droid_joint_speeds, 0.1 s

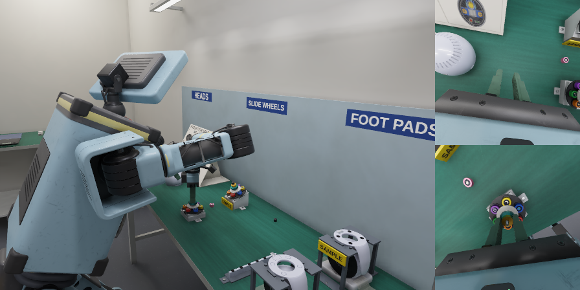R joints 125 10 -109 106 -86 71 121, 404 11 78, 0 0 -100, -46 -89 0, 23. L joints 80 63 -64 136 -131 81 60, 452 247 94, 49 -8 -87, -16 -99 0, 23. Torso joints 409. Base. Camera -130 -927 578, 56 79 -24, 82 -57 1

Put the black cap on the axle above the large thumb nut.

[0.01, 0.05, -0.01, 0.04, -0.04, -0.06, 1.57, 1.00, 0.00, 0.00, 0.00, 0.00, 0.00, 0.00, 0.00, 0.79, 0.000, 0.000, 0.000, 0.00]
